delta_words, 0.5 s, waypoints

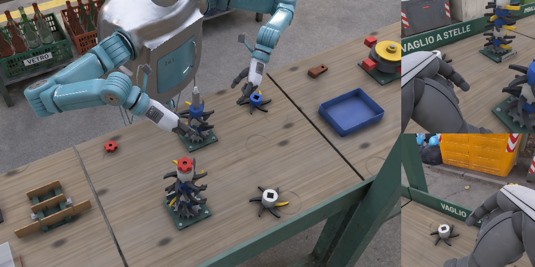R -48 940 802, 51 76 39, 61 0 -79, 38, tips 15 10 125, 15 83 125, 6 43 74. L 124 1110 1090, -60 79 -12, -20 0 98, 43, tips 15 -7 124, 15 -87 125, 6 -44 74. Base. Camera 1274, 0 77 63, 100 0 0

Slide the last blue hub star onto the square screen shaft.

R right 0 tipaway 0 open 1t500500500i500500500m500500500 L right 131 down 71 away 120 ccw 15 open 1t500500500i500500500m500500500
